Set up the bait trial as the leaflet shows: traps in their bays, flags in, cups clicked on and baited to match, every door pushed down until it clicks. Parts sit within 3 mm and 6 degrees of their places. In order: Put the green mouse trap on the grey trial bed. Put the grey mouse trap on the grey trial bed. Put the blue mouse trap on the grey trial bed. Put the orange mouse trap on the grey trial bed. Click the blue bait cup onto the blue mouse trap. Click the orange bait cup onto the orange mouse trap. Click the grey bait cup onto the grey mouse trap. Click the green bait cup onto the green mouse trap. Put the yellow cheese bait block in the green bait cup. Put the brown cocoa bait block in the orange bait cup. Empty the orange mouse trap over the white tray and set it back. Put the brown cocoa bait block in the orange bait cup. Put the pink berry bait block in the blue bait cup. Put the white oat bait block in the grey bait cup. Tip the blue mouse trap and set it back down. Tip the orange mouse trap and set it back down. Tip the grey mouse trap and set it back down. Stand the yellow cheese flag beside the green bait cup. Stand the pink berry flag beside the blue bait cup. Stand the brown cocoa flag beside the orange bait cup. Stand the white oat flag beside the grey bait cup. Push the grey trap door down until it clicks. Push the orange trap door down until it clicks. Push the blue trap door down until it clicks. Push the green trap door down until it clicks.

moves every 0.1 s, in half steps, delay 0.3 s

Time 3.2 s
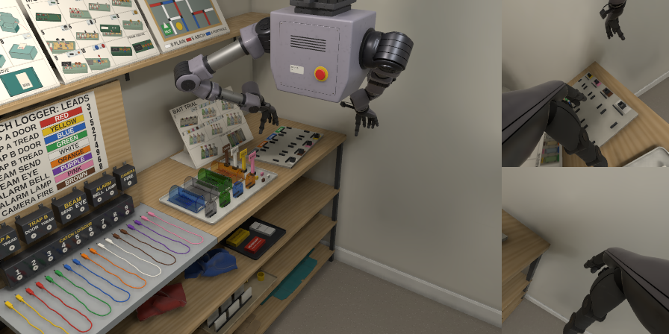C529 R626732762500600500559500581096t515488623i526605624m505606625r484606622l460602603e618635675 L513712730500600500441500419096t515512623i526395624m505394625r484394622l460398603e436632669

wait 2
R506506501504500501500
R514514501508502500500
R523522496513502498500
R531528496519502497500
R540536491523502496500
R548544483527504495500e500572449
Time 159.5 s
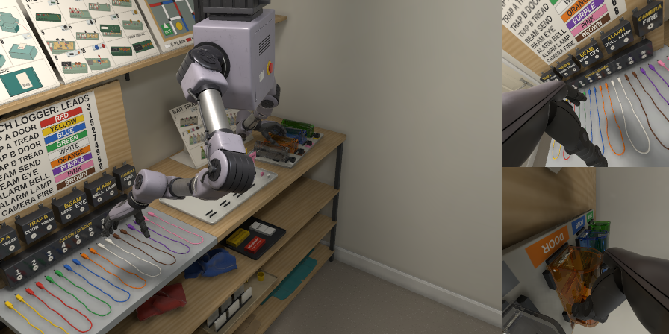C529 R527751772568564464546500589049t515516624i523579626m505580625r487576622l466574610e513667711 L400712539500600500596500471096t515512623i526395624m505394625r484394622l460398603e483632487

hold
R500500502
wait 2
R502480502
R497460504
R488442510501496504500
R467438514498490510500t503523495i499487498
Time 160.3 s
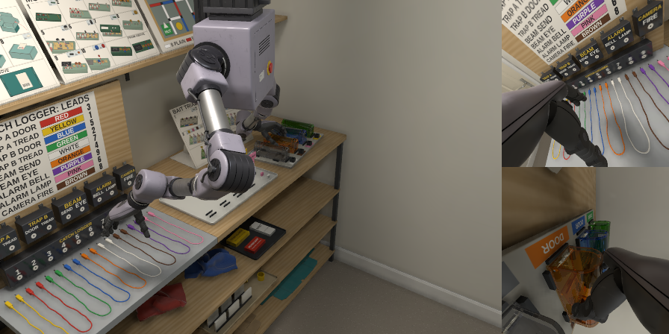C529 R527750772568564464546500589049t515515624i523579626m505579625r487575622l466574610e514666711 L400712539500600500596500471096t515512623i526395624m505394625r484394622l460398603e483632487

R444434514495482515500
R426438506492478519500
R414444494488474520500
R410448483486472520500
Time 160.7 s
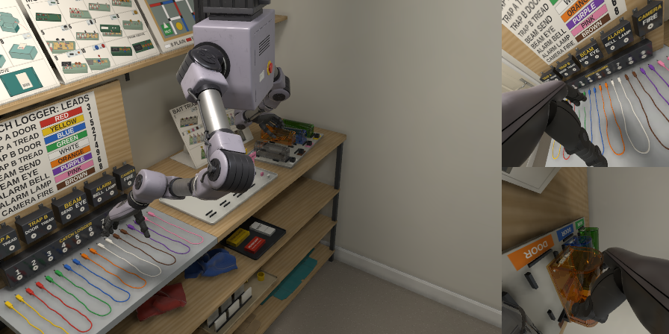C529 R521738775566568469540503592049t516515624i523579625m505579625r487575622l466574610e526658716 L400712540500600500596500471096t515512623i526395624m505394625r484394622l460398603e483632487

R410452472484472519500
R413456465482474519500
R415460455480474519500
R418462450480472519500
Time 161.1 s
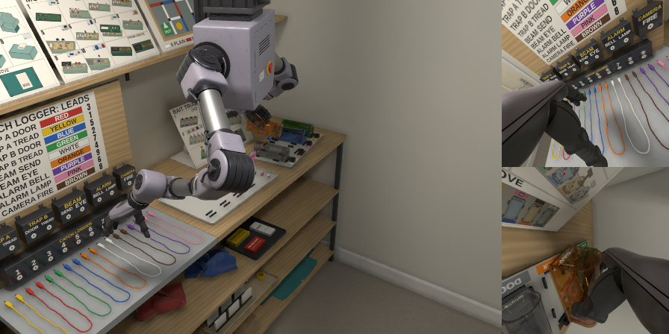C529 R505729773562574475522514597049t516516624i523580625m505579625r487575622l466574610e531651721 L400712540500600500596500471096t515512623i526395624m505394625r484394622l460398603e483632487

R421464442480472519500
R423464436480472519500
R426468431478472518500
R429470425478474518500
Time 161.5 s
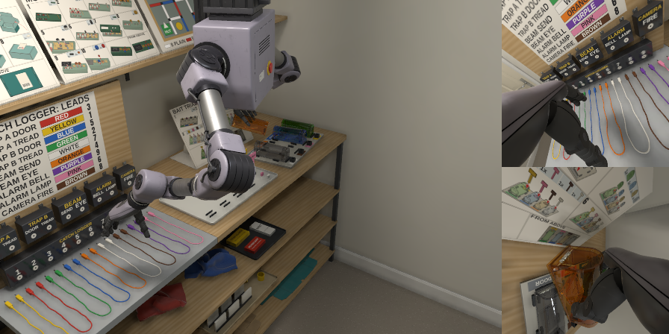C529 R488721763557579477501527596049t516516624i523580625m505579625r487575622l466574610e533644725 L400712539500600500596500471096t515512623i526395624m505394625r484394622l460398603e483632487

R433472424478476520500
R433476422475476522500t501523495r500497499
R440482421475480524500
R440486419475482526500
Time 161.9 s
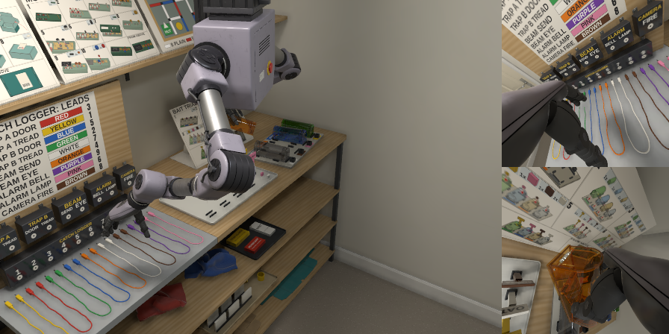C529 R473714749551583476478539589049t516516624i523580625m505579625r487575622l466574610e534642727 L400712540500600500596500471096t515512623i526395624m505394625r484394622l460398603e483632487

R442492418474486528500
R442498420472490527500
R442506418470494529500
R448514423470498529500
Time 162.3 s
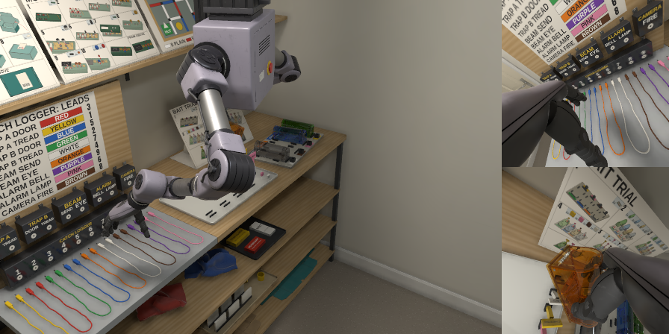C529 R460711733541586469458548577049t516516624i523579625m505579625r487575621l466574610e534644726 L400712539500600500596500471096t515512623i526395624m505394625r484394622l460398603e483632487

R453520426470504529500
R455528424470508527500
R458534423469510525500
R460538423469512523500
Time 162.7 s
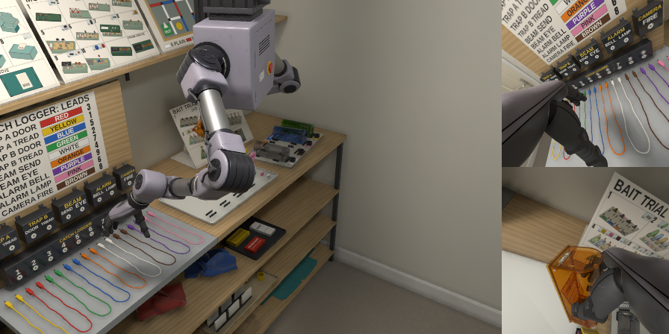C529 R449712716525585453446553565049t515516624i523579625m505579625r487575621l466574610e533653717 L400712540500600500596500471096t515512623i526395624m505394625r484394622l460398603e483632488

R466540422468514520500
R470542421468516518500
R473544415468516518500
R476544414468516516500
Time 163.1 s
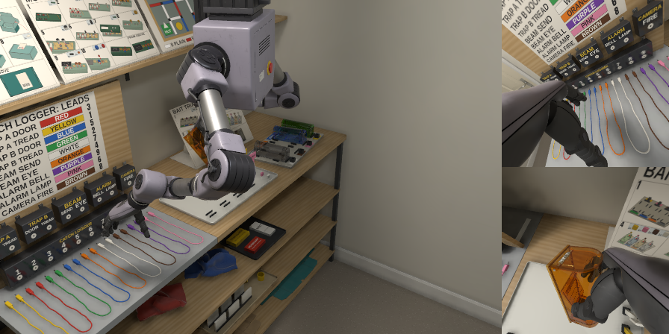C529 R438720697505573432441557557049t515516624i523579625m505579625r487575621l466574610e532666697 L400712540500600500596500471096t515512623i526395624m505394625r484394622l460398603e483632488

R481544409467516514500
R485542410467516512500
R489540408468514510500
R492540403468512510500
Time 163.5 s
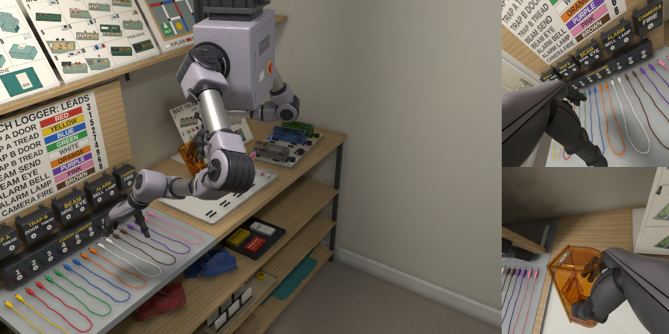C529 R433727680490557418440562550049t515516624i523579625m505579625r487575621l466574610e531670683 L400712539500600500596500471096t515512623i526395624m505394625r484394622l460398603e483632488

R498536404467506512500
R502532415469500514500
R505520442476490520500
R505510473483482523500
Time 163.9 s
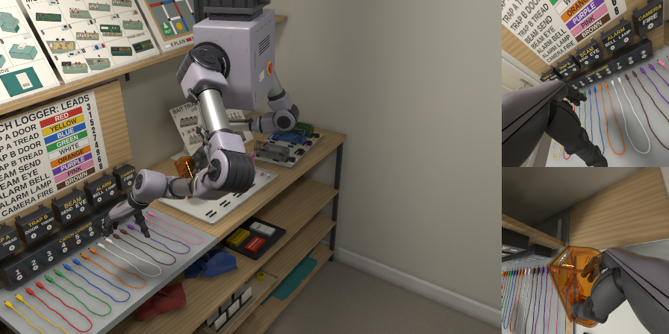C529 R430735660479535409439568540049t515516624i523579625m505579625r487575621l466574610e528673666 L400712539500600500596500471096t515512623i526395624m505394625r484394622l460398603e483632488

R507502495487476526500
R506500501487476526500
R506498503489478526500
R506500503489478526500
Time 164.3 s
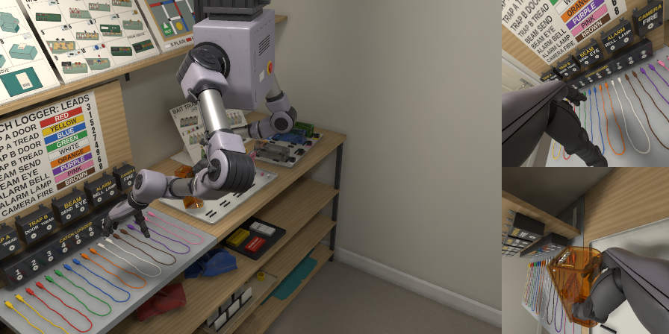C529 R432738649483517403427563524049t515515624i523579625m505579625r487575621l466574610e526674663 L400712539500600500596500471096t515512623i526395624m505394625r484394622l460398603e483632487

R507502503489478526500
R506504503489478526500
R506504503489478526500
R504504503488478528500
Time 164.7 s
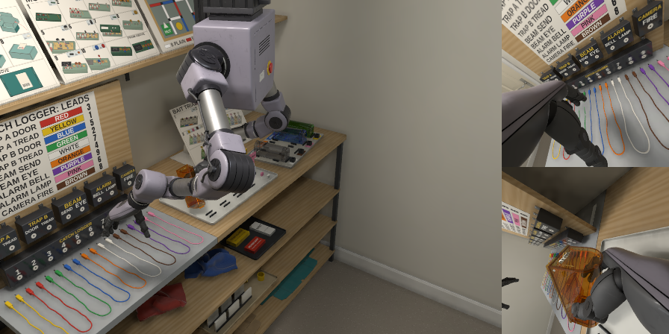C529 R433738649498505400412547504049t515515624i523579625m505579625r487575621l466574610e518676674 L400712540500600500596500471096t515512623i526395624m505394625r484394622l460398603e483632487

R506504501489478526500
R506504501489478526500
R506498501489478526500
R506490503489478526500
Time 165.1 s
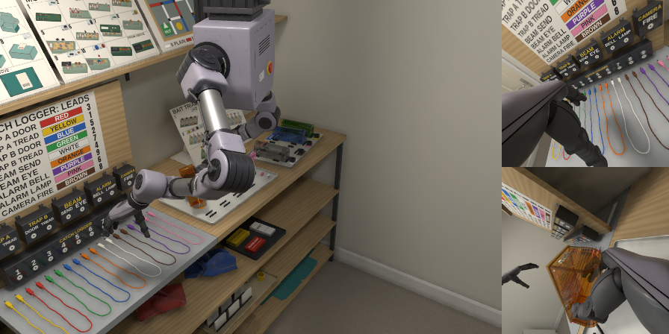C529 R435738649514498401405529486049t515515624i523579625m505579625r487575621l466574610e508679680 L400712540500600500596500471096t515512623i526395624m505394625r484394622l460398603e483632487

R506484503487478526500
R506484503489480524500
R504488503492486519500
R504492501494490511500
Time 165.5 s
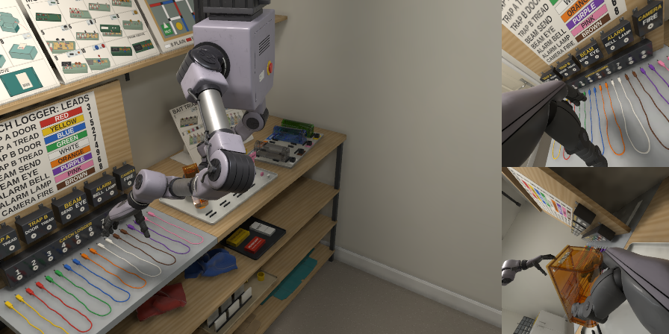C529 R437737650527495404405511472049t515515624i523579625m505579625r487575621l466574610e499680682 L400712540500600500596500471096t515512623i526395624m505394625r484394622l460398603e483632487

R502494500497494506500
hold
hold
hold
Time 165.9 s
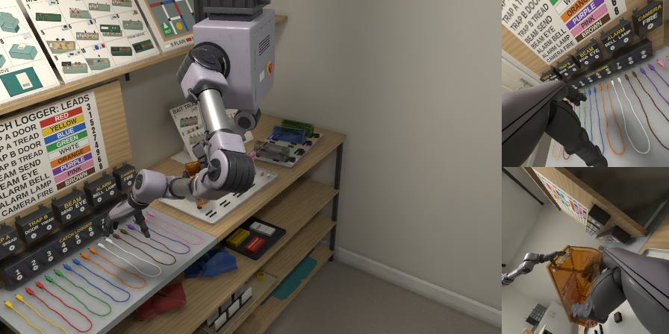C529 R438735650537493407407498463049t515515624i523579625m505579625r487575621l466574610e491680684 L400712540500600500596500471096t515512623i526395624m505394625r484394622l460398603e483632487

hold
hold
R498498500503506493500
R496496499507512483500
R496496497512522472500
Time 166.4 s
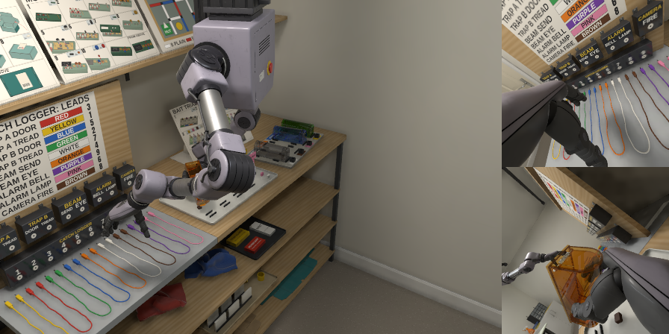C529 R438735650537493407407498463049t515515624i523579625m505579625r487575621l466574610e490680684 L400712540500600500596500471096t515512623i526395624m505394625r484394622l460398603e483632487

R493494497515528466500
R493494497517532463500
R490492498518532461500
R490492498516532460500
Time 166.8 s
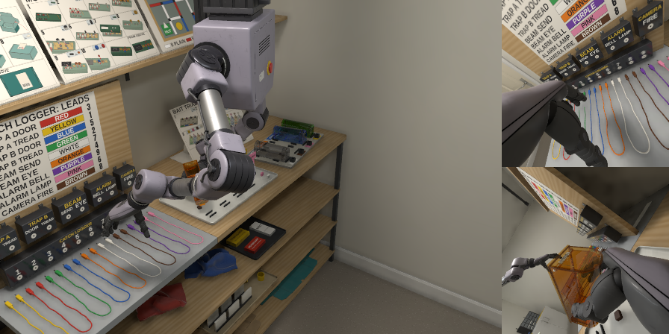C529 R437734650524495403404516476049t515515624i523579625m505579625r487575621l466574610e504679682 L400712540500600500596500471096t515512623i526395624m505394625r484394622l460398603e483632487

R490494498516532460500
R492494498518534459500
R492496498518534461500
R492496500517532463500
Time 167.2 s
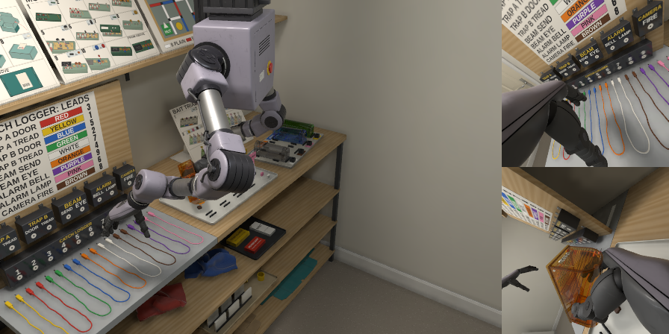C529 R434733650504503400409541497049t515515624i523579625m505579625r487575621l466574610e516677678 L400712540500600500596500471096t515512623i526395624m505394625r484394622l460398603e483632487

R490496508519532463500
R492486539524524470500
R494476572531514475500
R500466596534502482500
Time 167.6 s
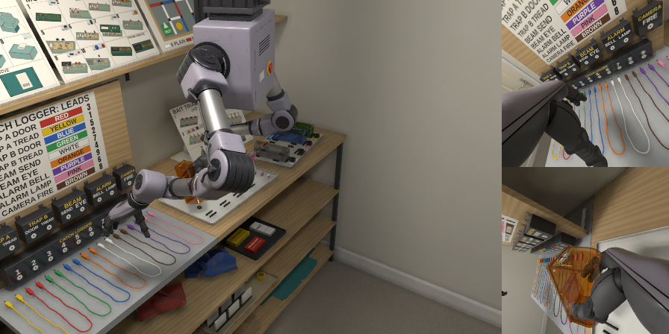C529 R432733650484517403426563523049t515515624i523579625m505579625r487575621l466574610e527674667 L400712539500600500596500471096t515512623i526395624m505394625r484394622l460398603e483632487

R505460603535494486500
R511460604537486489500
R515462605537484487500
R520464599536482484500
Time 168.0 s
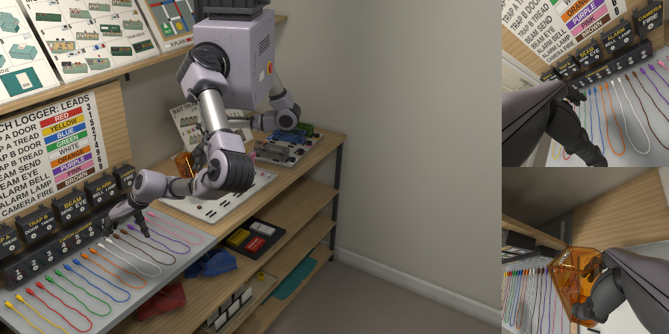C529 R431728665481540410439567543049t515515624i523579625m505579625r487575621l466574610e530672666 L400712539500600500596500471096t515512623i526395624m505394625r484394622l460398603e483632487

R526462601538482483500
R530462597538482483500
R535462594537482479500
R540466591535484474500
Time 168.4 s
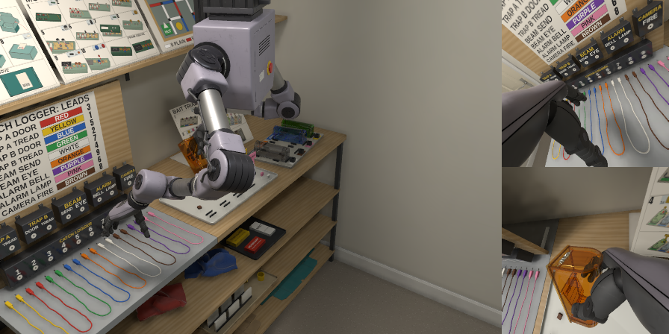C529 R435721687496563423440560553049t515515624i523579625m505579625r487575621l466574610e532669686 L400712540500600500596500471096t515512623i526395624m505394625r484394622l460398603e483632487

R544470590536486472500
R552474589536490470500
R555480586532496470500
R557486586530502469500
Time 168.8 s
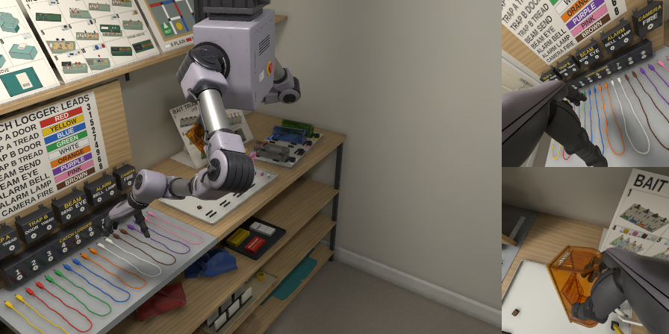C529 R443714707515580443443554561049t515515624i523579625m505579625r487575621l466574610e533660706 L400712540500600500596500471096t515512623i526395624m505394625r484394622l460398603e483632487

R560492589531506467500
R562502589530510469500
R562510589528514471500
R565518588526520472500
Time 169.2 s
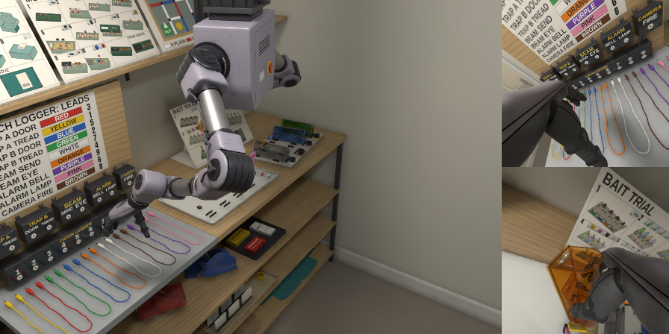C529 R457710728536586464455549574049t515515624i523579625m505579625r487575621l466574610e534646724 L400712540500600500596500471096t515512623i526395624m505394625r484394622l460398603e483632487

R567522584523524474500
R570528581523526476500
R572530579523526478500
R576534574522528480500r500498500
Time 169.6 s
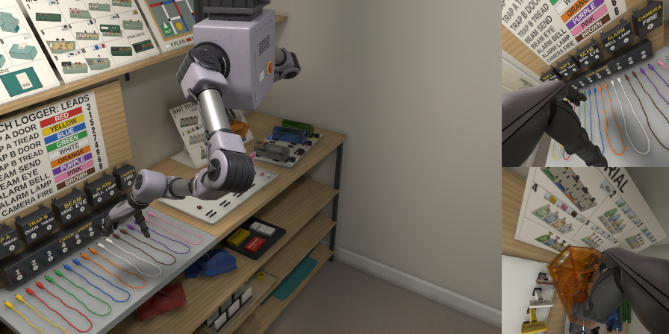C529 R469713745548584474472543586049t515515624i523579625m505579625r487575621l466574610e533641728 L400712540500600500596500471096t515512623i526395624m505394625r484394622l460398603e483632487

R581536568522528480500
R586540563520530479500
R589542556520530481500
R589542548520530481500
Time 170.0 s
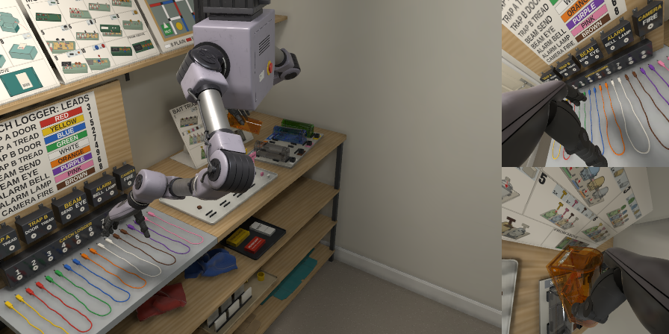C529 R484719761555580476496531595049t515515624i523579625m505579625r487575621l466574610e533642728 L400712540500600500596500471096t515512623i526395624m505394625r484394622l460398603e483632487

R592546538518530479500
R595552526514528478500
R595556514512526478500
R589564501510526480500
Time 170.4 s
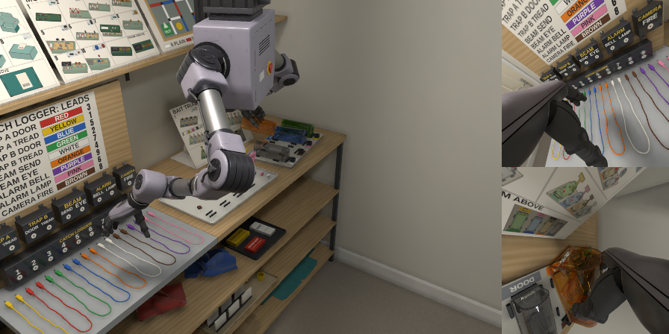C529 R505728773562574473524515596049t515515624i523579625m505579625r487575621l466574610e531650722 L400712540500600500596500471096t515512623i526395624m505394625r484394622l460398603e483632487

R571564491508522481500
R550556485507516485500
R530542483504508491500
R514524489
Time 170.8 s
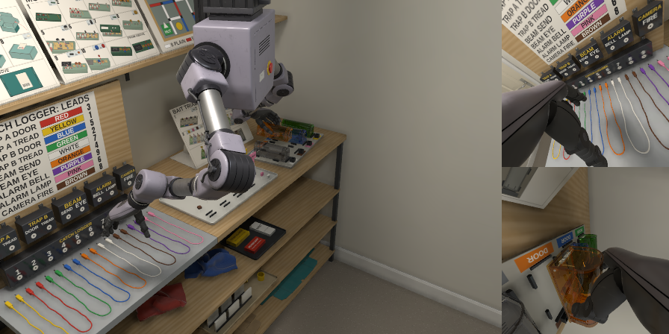C529 R522738775566568467541505591049t515515624i523579625m505579625r487575621l466574610e527657717 L400712540500600500596500471096t515512623i526395624m505394625r484394622l460398603e483632487

R505510495500500498500
hold
hold
hold
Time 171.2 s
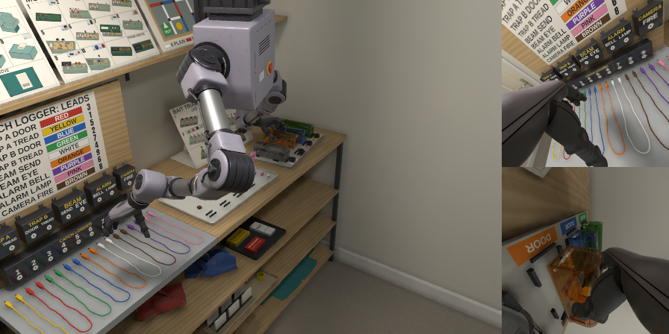C529 R528745773568564465546500589049t515515624i523579625m505579625r487575621l466574610e520664712 L400712540500600500596500471096t515512623i526395624m505394625r484394622l460398603e483632487

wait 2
R502512500498502500500
R502522498496502499500
R498524498
R498520498
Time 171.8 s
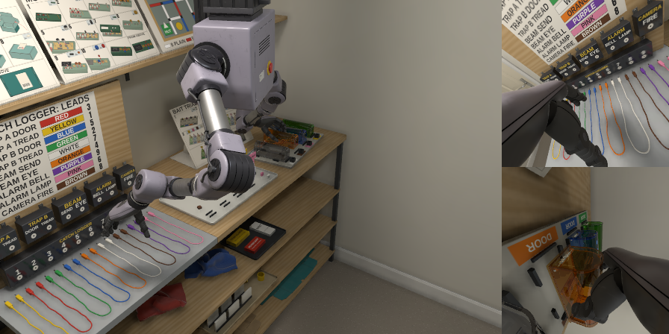C529 R527745772568564465546500589049t515515624i523579625m505579625r487575621l466574610e519664712 L400712539500600500596500471096t515512623i526395624m505394625r484394622l460398603e483632487

R500516500
R500512500
hold
R500502500
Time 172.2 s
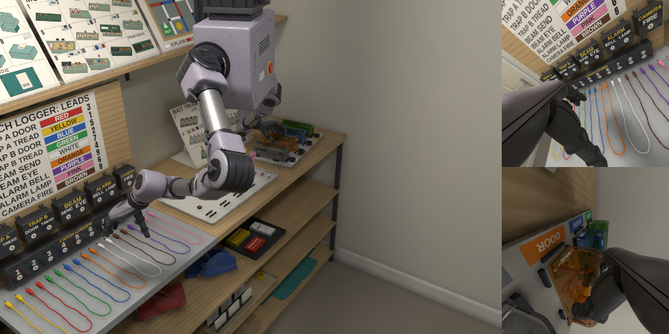C529 R528750772568563463547501588049t515515624i523579625m505579625r487575621l466574610e514666711 L400712539500600500596500471096t515512623i526395624m505394625r484394622l460398603e483632487

hold
hold
R500502500t502518497i500491499m500493499r500498500
Rt501506500i500497500m500498500r500499500
Rt500499500i500501500m500501500r500501500
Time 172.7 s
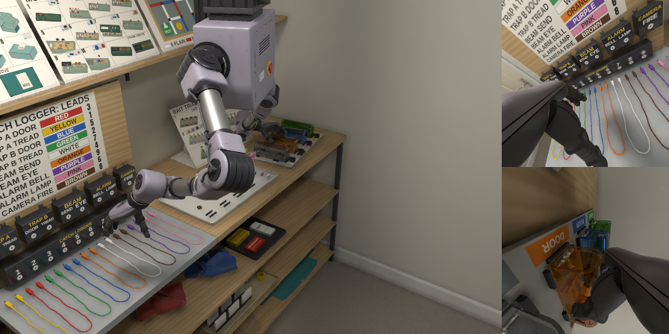C529 R528751772568563463547501588049t515515624i523579625m505579625r487575621l466574610e512667711 L400712540500600500596500471096t515512623i526395624m505394625r484394622l460398603e483632487

R500498500l500501500
R500486500i500501500m500501500r500502500l500502500
R500474500t500500499i500501500m500501500r500502500
R502464500t500498500i500503500m500503500r500504500l499504500
R500458500t500493500i501507500m500507500r499509500l499506500
R500450500t500490501i501509500m500509500r499512500l498511500
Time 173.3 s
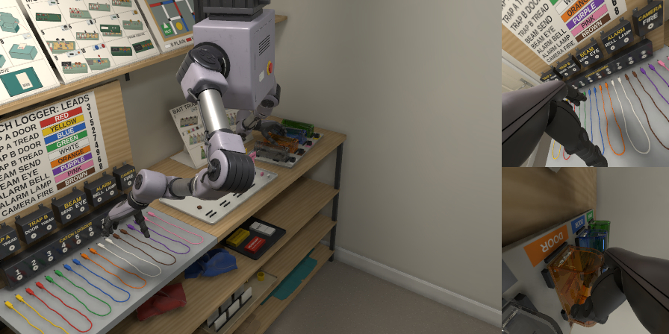C529 R528749772568564463546501589053t515513624i524581626m505581625r487577621l466575610e515666711 L400712539500600500596500471096t515512623i526395624m505394625r484394622l460398603e483632487

R500444502t500489500i501510500m500511500r499513500l498511499
R502452500t500490500i501510500m500511500r499511500l498511498
R500464500i501506500m500506500r499507500
R500482500l499505498
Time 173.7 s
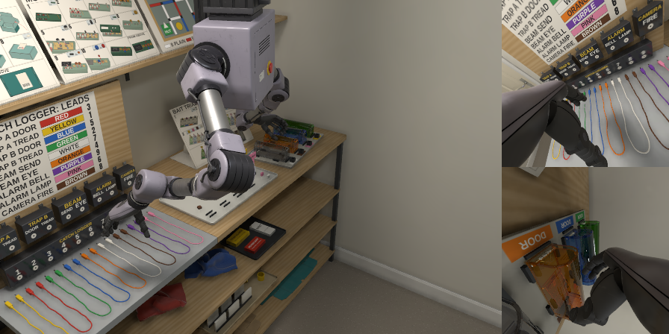C529 R528740772568564464546501589068t515505624i524589626m505588626r486587622l464585610e523662713 L400712540500600500596500471096t515512623i526395624m505394625r484394622l460398603e483632487

R500492500l499503499
hold
R500500500
hold
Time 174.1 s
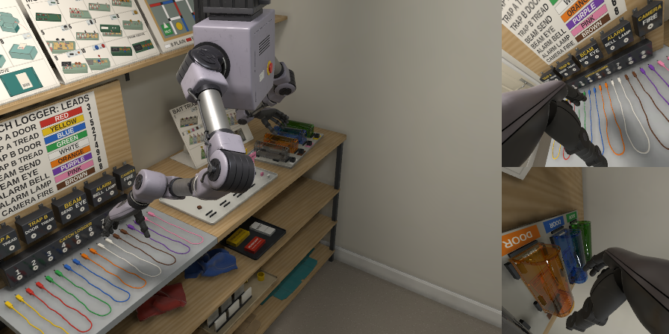C529 R528734772568564464546501589084t515497624i525596626m505596626r485596622l462592608e529656717 L400712540500600500596500471096t515512623i526395624m505394625r484394622l460398603e483632487

Rt500499500i500501500m500494499r500499500
Rt500496500i500504500m500472491r502483498l502492503
Rt500493499i501507499m500457474r504454481l507467501
Rt500492499i500507499m500456455r504447456l511445480
Rr502464450l509452454
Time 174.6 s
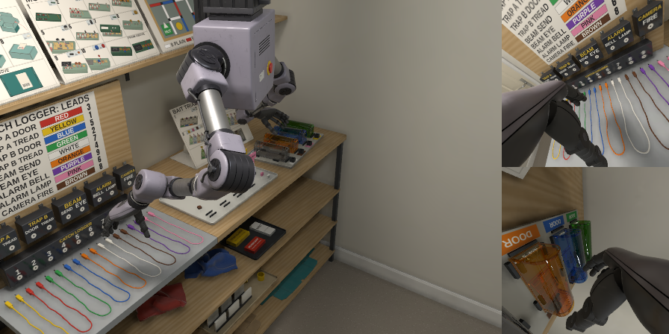C529 R528734772568563463547501588084t515497624i525597626m505595625r485596622l462595607e529656717 L400712540500600500596500471096t515512623i526395624m505394625r484394622l460398603e483632487

Rr500487467l504476455
Rm500498493
Rm500500495r500500495l500500492
R496498501500498500500t500501501i500498501r500501496l500501496
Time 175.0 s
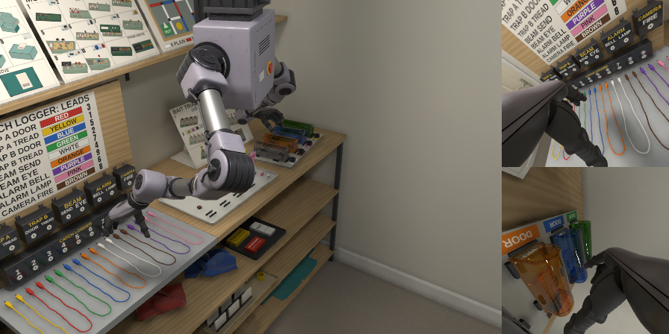C529 R528734772568563463547501588072t515488623i526605625m505545584r489541582l473540589e529656717 L400712540500600500596500471096t515512623i526395624m505394625r484394622l460398603e483632487

R478492506495488503500t500505501i499495501m500500497
R455486510489476506500t500508501i499492501
R433482510480464510500t500511501i499490500
R416480504475454514500t500512501i499490500
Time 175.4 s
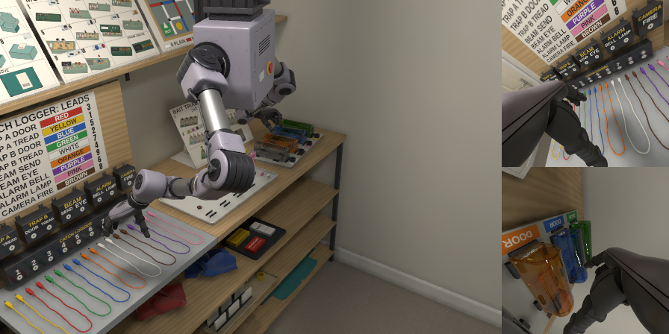C529 R528734772568563464546501589071t515488623i526605625m505543576r489540568l473536562e529656717 L400712540500600500596500471096t515512623i526395624m505394625r484394622l460398603e483632487

R410482493473448513500i499490500
R408484480471446513500i499490500
R410488471471444513500t500502498i499489500
R417488464473446511500t500504499i499489500
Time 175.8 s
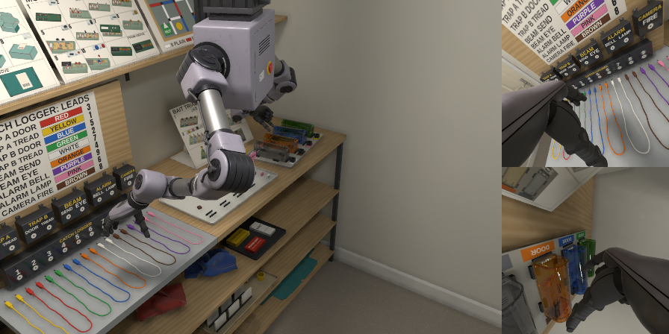C529 R515731774572564472524515596054t515499625i525593626m505543574r489540567l473537560e530653719 L400712540500600500596500471096t515512623i526395624m505394625r484394622l460398603e483632487

R422492452473444511500t500508500i499489500
R425494445473444511500t500510500i499490500
R428494437473444511500t500510500i500495500
R433492434473446511500t500509500i500496500
